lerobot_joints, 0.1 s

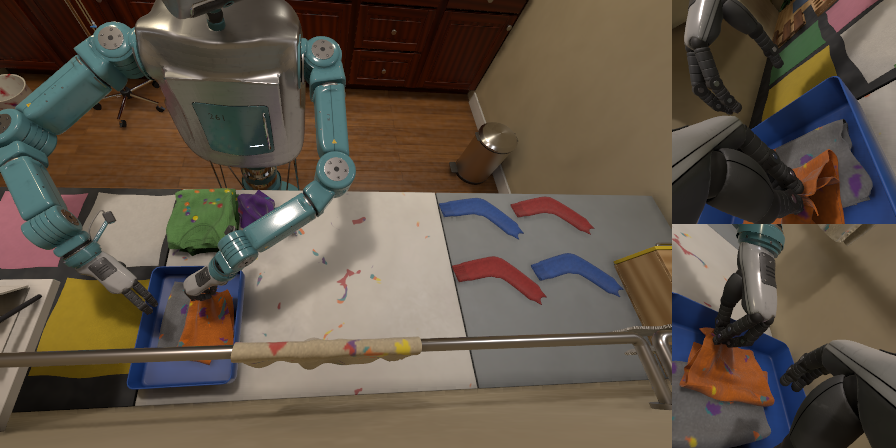R joints 74 48 -69 90 80 -46 -15, 596 -190 149, 18 7 -98, 63 76 17, 83, tips 16 -1 124, 21 94 125, 4 100 125. L joints 81 11 -88 67 81 -42 -12, 579 -52 88, 8 -5 -100, -43 90 -8, 0, tips 13 -37 125, 21 -49 125, 6 -49 126. Torso joints 301. Base. Camera 781 212 905, -45 9 -89, 3 100 9
{"right_j1.pos": 73.8, "right_j2.pos": 48.1, "right_j3.pos": -69.4, "right_j4.pos": 90.5, "right_j5.pos": 79.8, "right_j6.pos": -45.9, "right_j7.pos": -14.9, "right_grip.pos": 86, "right_thumb_x.pos": 15.7, "right_thumb_y.pos": -1.0, "right_thumb_z.pos": 124.3, "right_index_x.pos": 21.4, "right_index_y.pos": 93.9, "right_index_z.pos": 125.4, "right_middle_x.pos": 4.3, "right_middle_y.pos": 99.8, "right_middle_z.pos": 125.3, "left_j1.pos": 81.1, "left_j2.pos": 11.3, "left_j3.pos": -87.6, "left_j4.pos": 66.8, "left_j5.pos": 80.7, "left_j6.pos": -41.6, "left_j7.pos": -12.0, "left_grip.pos": 0, "left_thumb_x.pos": 12.8, "left_thumb_y.pos": -37.4, "left_thumb_z.pos": 124.8, "left_index_x.pos": 21.3, "left_index_y.pos": -48.8, "left_index_z.pos": 125.2, "left_middle_x.pos": 5.6, "left_middle_y.pos": -49.1, "left_middle_z.pos": 125.7, "t1.pos": 300.7, "forward.pos": 0.0, "left.pos": 0.0, "turn_left.pos": 0.0}

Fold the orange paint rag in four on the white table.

{"right_j1.pos": 73.6, "right_j2.pos": 52.4, "right_j3.pos": -68.5, "right_j4.pos": 95.6, "right_j5.pos": 78.5, "right_j6.pos": -47.4, "right_j7.pos": -7.2, "right_grip.pos": 71, "right_thumb_x.pos": 14.7, "right_thumb_y.pos": 5.0, "right_thumb_z.pos": 124.3, "right_index_x.pos": 21.4, "right_index_y.pos": 88.9, "right_index_z.pos": 125.4, "right_middle_x.pos": 4.3, "right_middle_y.pos": 87.8, "right_middle_z.pos": 125.3, "left_j1.pos": 83.1, "left_j2.pos": 11.5, "left_j3.pos": -86.5, "left_j4.pos": 67.9, "left_j5.pos": 79.6, "left_j6.pos": -42.1, "left_j7.pos": -9.8, "left_grip.pos": 0, "left_thumb_x.pos": 19.2, "left_thumb_y.pos": -74.2, "left_thumb_z.pos": 106.2, "left_index_x.pos": 18.3, "left_index_y.pos": -24.8, "left_index_z.pos": 112.6, "left_middle_x.pos": 4.9, "left_middle_y.pos": -36.4, "left_middle_z.pos": 118.7, "t1.pos": 300.7, "forward.pos": 0.0, "left.pos": 0.0, "turn_left.pos": 0.0}
